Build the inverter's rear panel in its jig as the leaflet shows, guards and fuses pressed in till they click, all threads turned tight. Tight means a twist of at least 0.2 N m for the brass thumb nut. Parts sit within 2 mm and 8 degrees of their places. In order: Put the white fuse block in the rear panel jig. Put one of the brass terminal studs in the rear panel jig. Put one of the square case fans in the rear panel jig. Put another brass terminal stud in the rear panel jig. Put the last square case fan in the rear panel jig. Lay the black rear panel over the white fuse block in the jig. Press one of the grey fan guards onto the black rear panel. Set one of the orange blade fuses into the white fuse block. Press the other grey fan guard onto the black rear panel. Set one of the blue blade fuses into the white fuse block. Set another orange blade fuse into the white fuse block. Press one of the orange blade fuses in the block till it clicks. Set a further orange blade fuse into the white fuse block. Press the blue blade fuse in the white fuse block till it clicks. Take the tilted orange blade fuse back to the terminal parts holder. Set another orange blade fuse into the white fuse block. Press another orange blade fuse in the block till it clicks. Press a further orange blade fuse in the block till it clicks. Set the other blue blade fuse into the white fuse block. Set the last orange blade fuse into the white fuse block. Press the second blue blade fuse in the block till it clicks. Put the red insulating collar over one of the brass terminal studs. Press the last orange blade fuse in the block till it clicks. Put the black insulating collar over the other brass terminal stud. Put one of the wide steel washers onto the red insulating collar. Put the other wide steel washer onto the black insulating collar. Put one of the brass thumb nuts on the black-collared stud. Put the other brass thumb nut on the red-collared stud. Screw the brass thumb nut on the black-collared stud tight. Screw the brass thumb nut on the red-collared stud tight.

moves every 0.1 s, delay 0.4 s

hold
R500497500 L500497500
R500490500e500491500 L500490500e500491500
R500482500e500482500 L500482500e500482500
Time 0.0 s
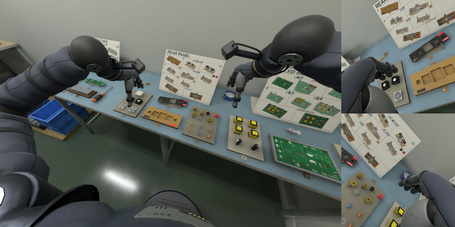C549 R560565329500600500519500598096t515488623i521606624m504606625r487607622l472604602e626539271 L468575339500600500481500402096t515512623i521394624m504394625r487393622l472396602e389556299

R500477499e500478500 L500478499e500478500
R500480499e500480500 L500480499e500480500
R500485500e500483500 L500485500e499483499
hold
L500499500
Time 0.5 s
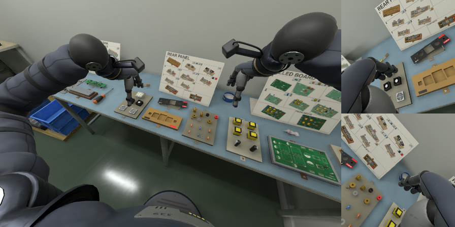C549 R560564329500600500519500598096t515488623i521606624m504606625r487607622l472604602e625539271 L468574339500600500481500402096t515512623i521394624m504394625r487393622l472396602e389556300

hold
hold
hold
B500500501
B499500506
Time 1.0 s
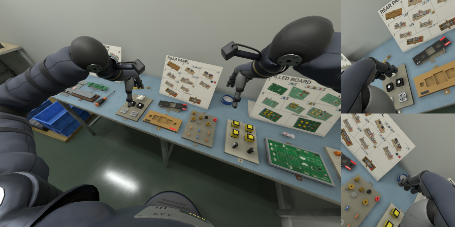C549 R560565329500600500519500598096t515488623i521606624m504606625r487607622l472604602e626539271 L468575339500600500481500402096t515512623i521394624m504394625r487393622l472396602e389556299

B498500515
B497500525
R498499499 L498500499 B497500535
B496500544
B494500553
R499500500 L499500500 B493500560
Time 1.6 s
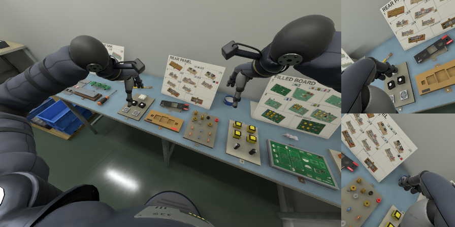C549 R560565329500600500519500598096t515488623i521606624m504606625r487607622l472604602e626539269 L467575339500600500481500402096t515512623i521394624m504394625r487393622l472396602e390556301

B493500566
B492499572
R499500501 B491499576
L499500499 B491499579
B491499581
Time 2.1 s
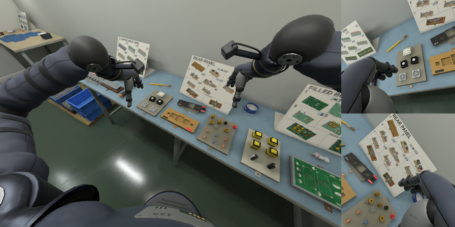C549 R560565329500600500519500598096t515488623i521606624m504606625r487607622l472604602e627539268 L467575339500600500481500402096t515512623i521394624m504394625r487393622l472396602e391556303

B491499582
B491499581
B492499580
B492499577
B492499572
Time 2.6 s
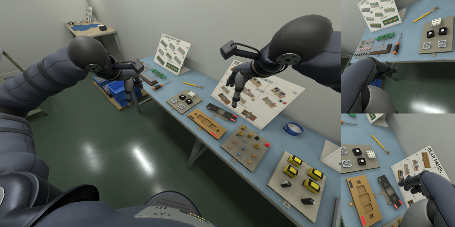C549 R559565329500600500519500598096t515488623i521606624m504606625r487607622l472604602e625539271 L467575339500600500481500402096t515512623i521394624m504394625r487393622l472396602e389556299

B492499566
B493499560
B494499553
R501500499 B496500545
L502500501 B497500536
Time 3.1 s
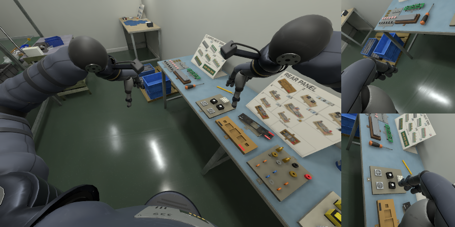C549 R559565329500600500519500598096t515488623i521606624m504606625r487607622l472604602e627539269 L467575339500600500481500402096t515512623i521394624m504394625r487393622l472396602e391556302

R502500500 B497500526
B498500516
R502499499 L502499499 B500500507
B506500502
L501500501 B516500502
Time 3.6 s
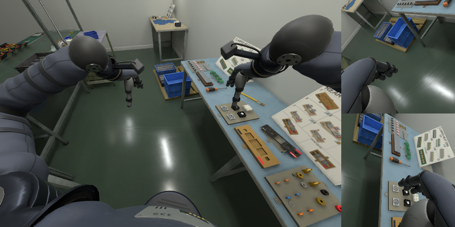C549 R560565329500600500519500598096t515488623i521606624m504606625r487607622l472604602e626539271 L467575339500600500481500402096t515512623i521394624m504394625r487393622l472396602e389556299

B528500504
B538500506
B548500508
B556500510
R500501501 B561501510
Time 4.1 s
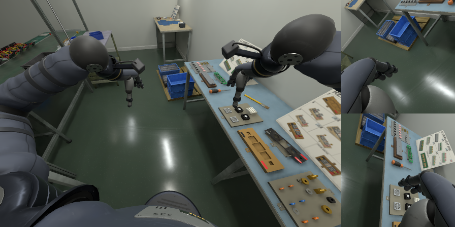C549 R560564329500600501519499598096t515488623i521606624m504606625r487607622l472604602e626539272 L468574339500600501481501402096t515512623i521394624m504394625r487393622l472396602e389556301

B565501510
B567501509
B567500508
B564500508
B560500509
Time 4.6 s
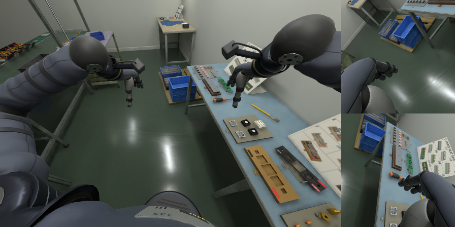C549 R560565329500600500519500598096t515488623i521606624m504606625r487607622l472604602e626539271 L468574339500600500481500402096t515512623i521394624m504394625r487393622l472396602e389556300

B553500509
B544500507
B535500505
B524500503
B512500502
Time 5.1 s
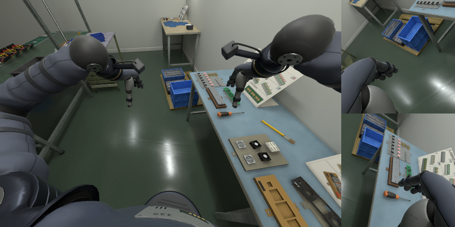C549 R560565329500600500519500598096t515488623i521606624m504606625r487607622l472604602e625539267 L468575339500600500481500402096t515512623i521394624m504394625r487393622l472396602e388556297

B503500498
B500500490
B499500481
B499500473
R503501501 L503501502 B499500466
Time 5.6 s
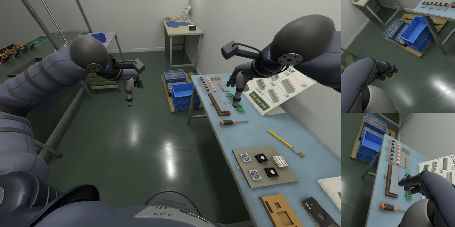C549 R560565329500600500519500598096t515488623i521606624m504606625r487607622l472604602e625539270 L468575339500600500481500402096t515512623i521394624m504394625r487393622l472396602e389556299

B499500458
B499500451
B498500445
B498500440
B498500434
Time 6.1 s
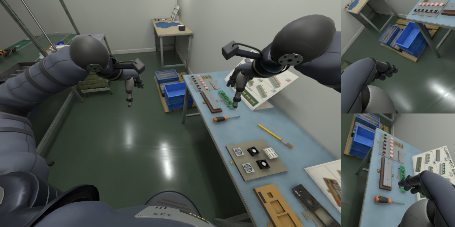C549 R560565328500600500519500598096t515488623i521606624m504606625r487607622l472604602e626539270 L468575339500600500481500402096t515512623i521394624m504394625r487393622l472396602e389556299

R501500500 L501500500 B498500429
B498500425
B498500422
B498500419
R500500499 B498500416
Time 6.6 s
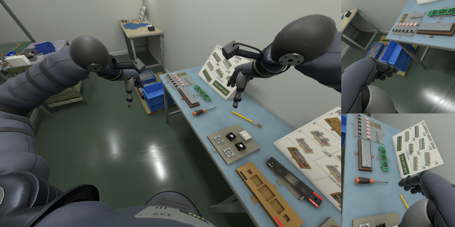C549 R560565328500600500519500598096t515488623i521606624m504606625r487607622l472604602e624539274 L468575339500600500481500402096t515512623i521394624m504394625r487393622l472396602e387556296

B498500415
B497500415
B497500416
L500499499 B498500418
B498500420
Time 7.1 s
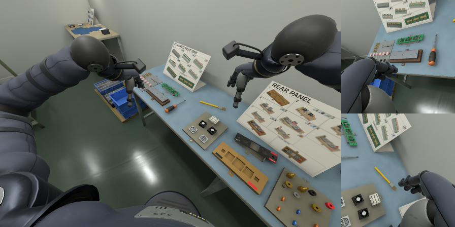C549 R560565328500600500519500598096t515488623i521606624m504606625r487607622l472604602e624539274 L468575339500600500481500402096t515512623i521394624m504394625r487393622l472396602e387556296

B498500423
B498500427
B498500432
B498500437
B498500443
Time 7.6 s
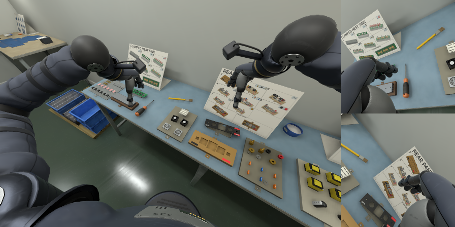C549 R560565328500600500519500598096t515488623i521606624m504606625r487607622l472604602e626539270 L468575339500600500481500402096t515512623i521394624m504394625r487393622l472396602e389556300

L499500500 B498500449
B499500456
R499500500 B499500464
L499500500 B499500472
B499500480
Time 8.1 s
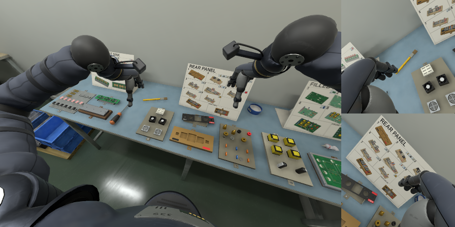C549 R560565328500600500519500598096t515488623i521606624m504606625r487607622l472604602e626539270 L468575339500600500481500402096t515512623i521394624m504394625r487393622l472396602e389556300

R498499500 L498500499 B500500488
hold
hold
hold
R500500500
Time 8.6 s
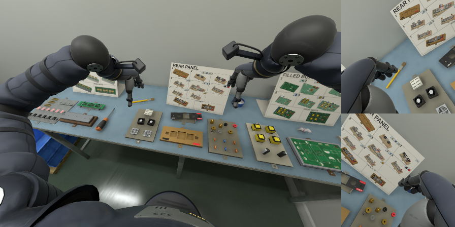C549 R560565329500600500519500598096t515488623i521606624m504606625r487607622l472604602e626539271 L468575339500600500481500402096t515512623i521394624m504394625r487393622l472396602e389556300

hold
hold
hold
hold
Lr500504501
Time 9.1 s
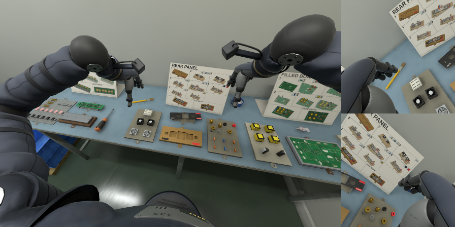C549 R560565329500600500519500598096t515488623i521606624m504606625r487607622l472604602e626539271 L468575339500600500481500402096t515512623i521394624m504394625r487393622l472396602e389556300

Li501500500m501500500r500524499l501512505
Li502500500m502500500r501557481l504543504
Li502500500r502559455l507562480
Lr503537450l505549456
Lr501510469l502521458
Lr501501490l500501477
Lr500500498l501500495
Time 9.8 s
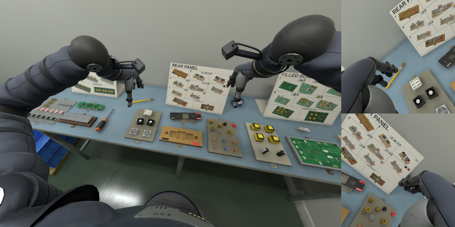C549 R560565329500600500519500598096t515488623i521606624m504606625r487607622l472604602e626539271 L468575339500600500481500402096t515512623i522395624m505394625r488439612l474427609e389556299

Lr500499495l501499497
Ri499500500m500490500r500497501
Ri497500500m500466493r500476499l501488505
Ri495500500m501445471r501442481l505457504 Ll500500499
Ri495500500m502452457r502441455l507438480
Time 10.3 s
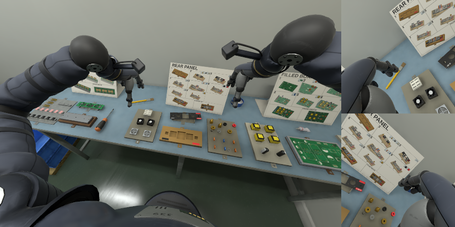C549 R560565329500600500519500598096t515488623i521606624m504606625r487607622l472604602e626539271 L468575339500600500481500402096t515512623i523394624m506394625r490461570l479462562e389556299

Rm501475462r503464451l505451456
Rl503479459
Rm501498493
Rm501499495l500502493
Rr500500498
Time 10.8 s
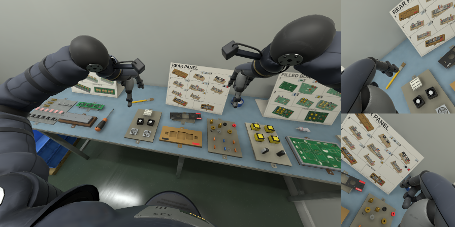C549 R560565329500600500519500598072t515488623i515605624m505545584r489541581l478540584e626539271 L468575339500600500481500402096t515512623i523394624m506394625r490460566l479461560e389556299

Rr500500498l500501497
Rr500500496
hold
hold
R499500499500500501500
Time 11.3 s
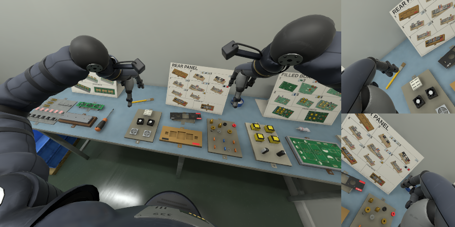C549 R560565329500600500519500598072t515488623i515605624m507543574r490540569l478539561e626539271 L468575339500600500481500402096t515512623i523394624m506394625r490460566l479461560e389556299

R497502499499500503500
R493505497497499505500
R489507496495499508500
R486508494494500512500e502504498
R482509491493500516500e503505496
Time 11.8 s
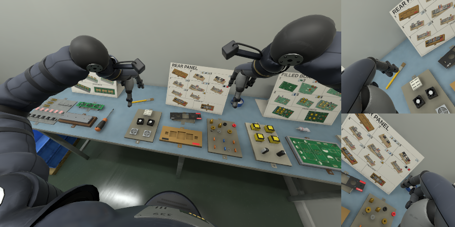C549 R559565328498600499519501598072t515488623i515605624m507543574r490540566l479539560e626540271 L468575339500600500481500402096t515512623i523394624m506394625r490460566l479461560e389556299

R479509489491500519500e503507496
R476507487489501521500e504509496
R473504486487502524500e504511496
R470501484484503527500e505512495
R470496484482505530500e506514493
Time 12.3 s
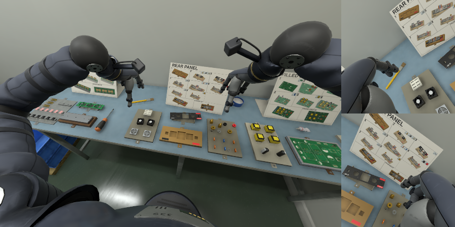C549 R550569324475596487516517597072t515488623i515605624m507543574r490540566l479539560e627543270 L468575339500600500481500402096t515512623i523394624m506394625r490460566l479461560e389556299

R470489485480507533500e506514492
R472481487478509535500e506515492
R475474491475511536500e506513491
R480467496472513538500e506515490
R486461503469515540500e506516489
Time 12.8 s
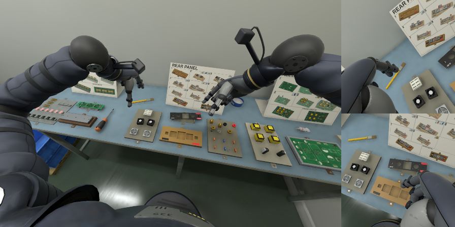C549 R531566314426558465503555583072t515488623i515605624m507543574r490540566l479539560e629549267 L468575339500600500481500402096t515512623i523394624m506394625r490460566l479461560e389556299

R494456511466517541500e505516489
R503453519463518542500e505514489
R512453526460519543500e505514489
R521457533457519543500e504514490
R530465538454518544500e503512490
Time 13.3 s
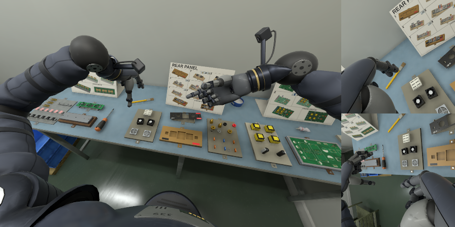C549 R522543316405476480470583546072t515488623i515605624m507543574r490540566l479539560e632557262 L468575339500600500481500402096t515512623i523394624m506394625r490460566l479461560e389557299

R539478542452518544500
R546494544450517544500
R549510543450516543500
R550527539450516542500
R549541533450517540500e503510488
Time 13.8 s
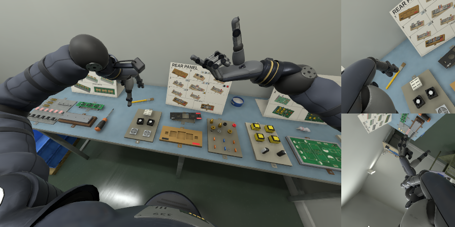C549 R539523338454429553417556502072t515488623i515605624m507543574r490540566l479539560e634562257 L468574339500600500481500402096t515512623i523394624m506394625r490460566l479461560e389556300

R548552526451518538500e502510489
R548560519454519534500e502509489
R547564512458519529500e502509489
R546564505461518524500e502507490
R544562498463517521500e502505490
